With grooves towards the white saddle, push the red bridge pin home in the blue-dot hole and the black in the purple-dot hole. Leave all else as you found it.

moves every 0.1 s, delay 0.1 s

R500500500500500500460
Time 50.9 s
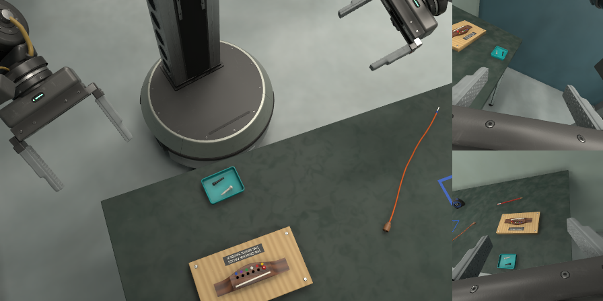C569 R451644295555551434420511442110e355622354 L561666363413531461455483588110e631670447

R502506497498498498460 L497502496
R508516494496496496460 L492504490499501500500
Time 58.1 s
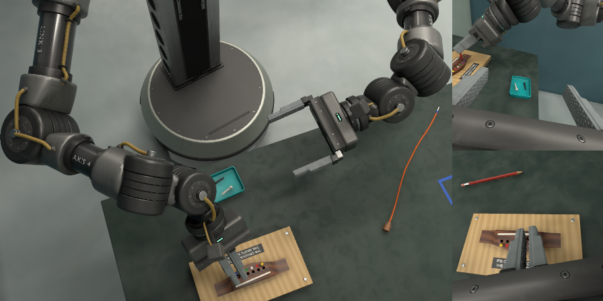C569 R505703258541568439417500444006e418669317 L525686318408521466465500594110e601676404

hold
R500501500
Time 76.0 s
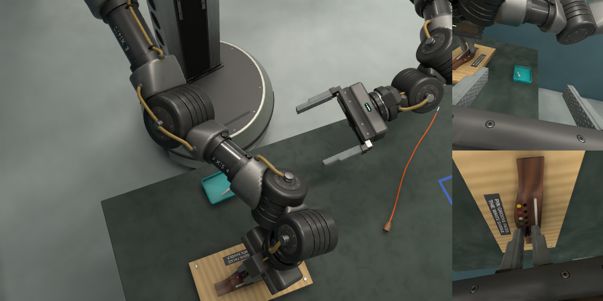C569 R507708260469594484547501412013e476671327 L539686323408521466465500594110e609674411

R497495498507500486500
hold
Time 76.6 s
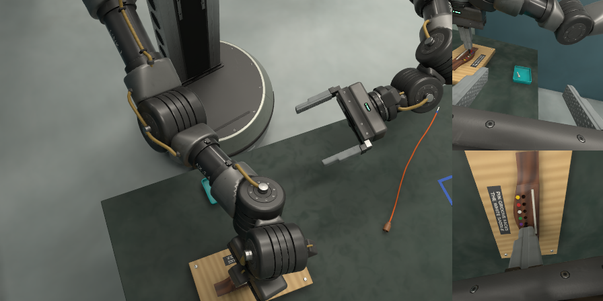C569 R506707260482598490547500412000e474672326 L539686323408521466465500594110e609674410

R500507500
R500508500
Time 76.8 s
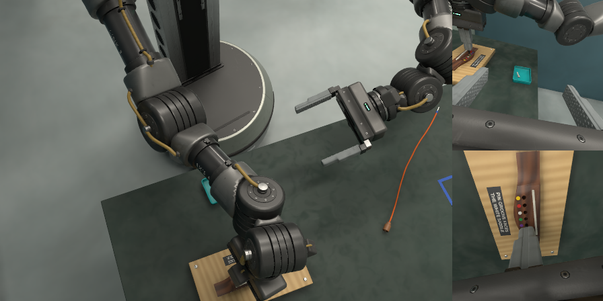C569 R506708260482598490547499412000e474672326 L539686323408521466465500594110e609674410

R499512500
R499515501
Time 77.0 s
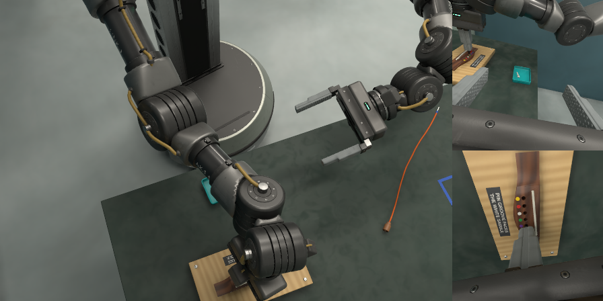C569 R506708260482598489547499412000e474672326 L539686323408521466465500594110e609674410

R499515501
R500510500
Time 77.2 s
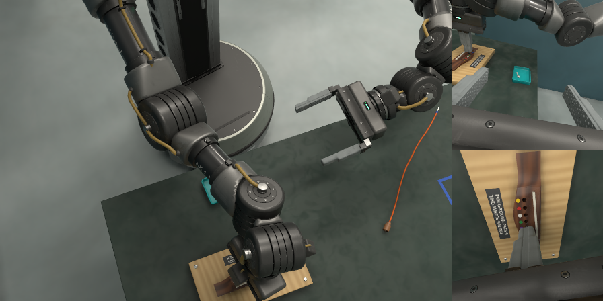C569 R506710260482598489547499412000e474673327 L539686323408521466465500594110e609674410

hold
hold
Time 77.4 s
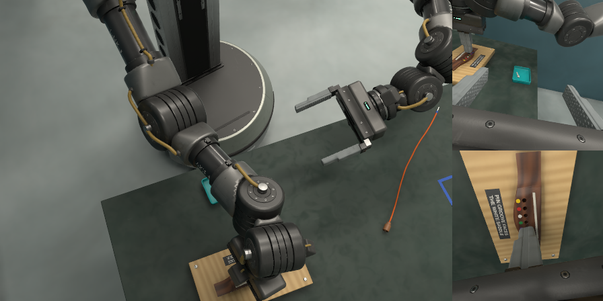C569 R506710260482598489547499412000e474673327 L539686323408521466465500594110e609674410

R500497500501500501500
R500485499500500503540
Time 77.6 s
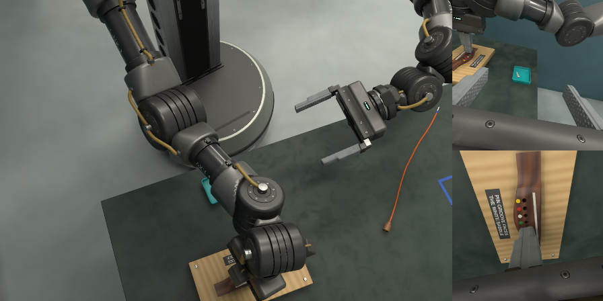C569 R506710260481598490547500412000e474673327 L539686323408521466465500594110e609674411

R503471494495500510540
R505464490490500518540
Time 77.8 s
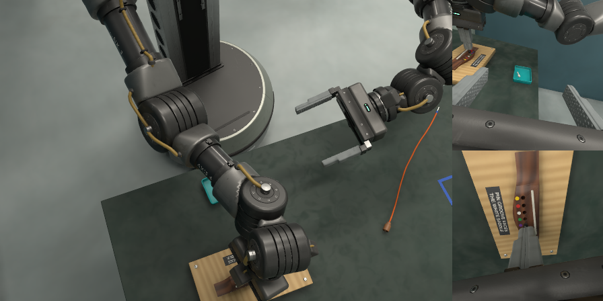C569 R507704258476596487547500412013e476669325 L539686323408521466465500594110e609674410

R506467490489500520537
R505475490490500519500
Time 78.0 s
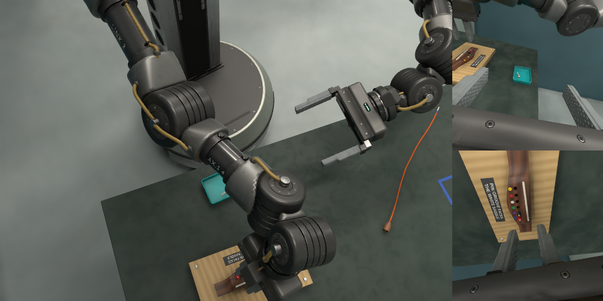C569 R508697256461590480547500412042e481660325 L539686323408521466465500594110e609674410

R504479489490500518500e528464509
R503480491491500515500e531461514
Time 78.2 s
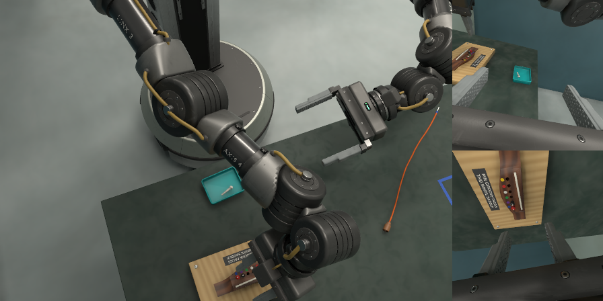C569 R509694255452584475547501412050e484657326 L539686323408521466465500594110e609674411

R502487496494500508500e521474511
Re509489505
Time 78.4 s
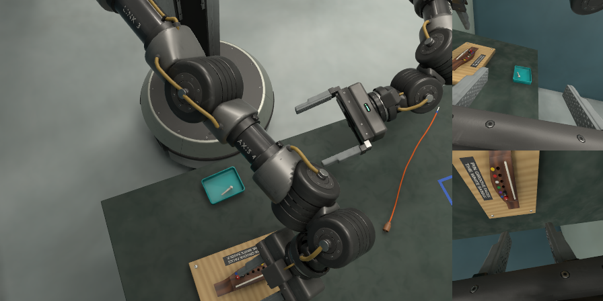C569 R509689253444577470547500412050e492646330 L539686323408521466465500594110e609674410

hold
hold
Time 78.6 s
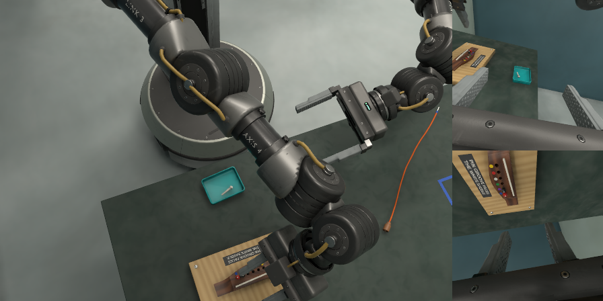C569 R509689253443577470547500412050e492645330 L539686323408521466465500594110e609674410

hold
hold
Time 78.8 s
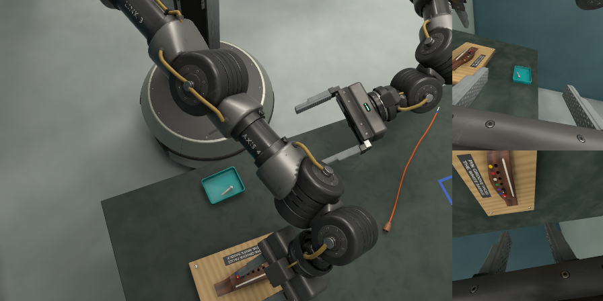C569 R509690253444577470547500412050e492646330 L539686323408521466465500594110e609674410

hold
hold
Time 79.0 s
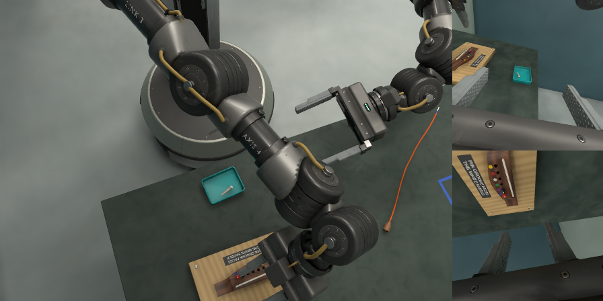C569 R509689253444577470547500412050e492646330 L539686323408521466465500594110e609674410

hold
hold
R501500500
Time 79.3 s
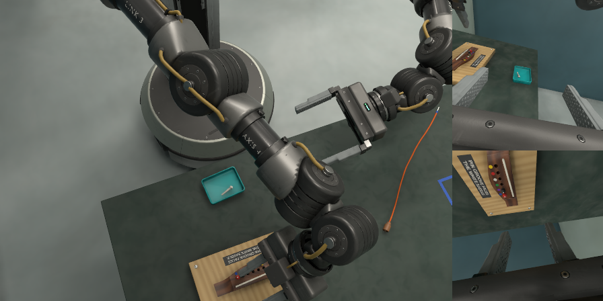C569 R509690253444577470547500412050e492646330 L539686323408521466465500594110e609674410

R501500500500500501500
Re499497500
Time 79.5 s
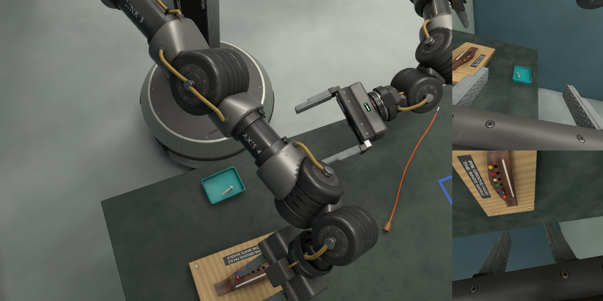C569 R509690253443577470547500412050e493644331 L539686323408521466465500594110e609674411

hold
hold
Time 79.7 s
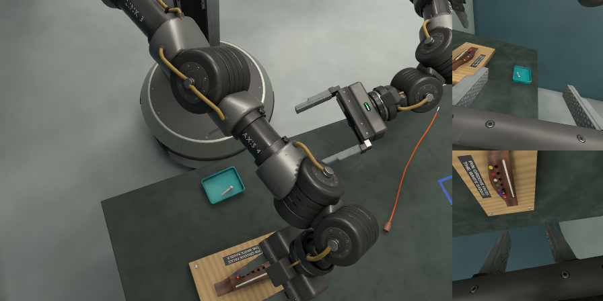C569 R510690253443576470547500412050e492645330 L539686323408521466465500594110e609675410

hold
hold
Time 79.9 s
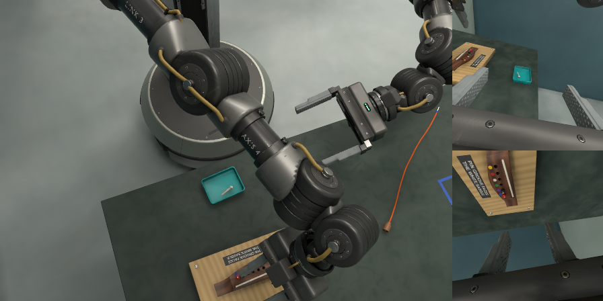C569 R510690253443576470547500412050e492644330 L539686323408521466465500594110e609674410

hold
hold
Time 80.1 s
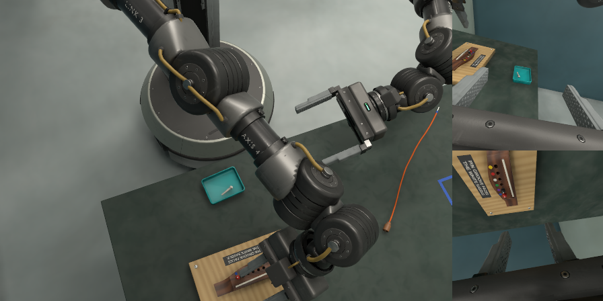C569 R510689253443576470547500412050e492644330 L539686323408521466465500594110e609674410

hold
hold
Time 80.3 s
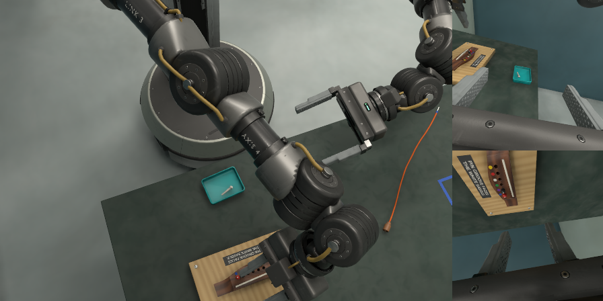C569 R510690253443576470547500412050e492644330 L539686323408521466465500594110e609674410

done
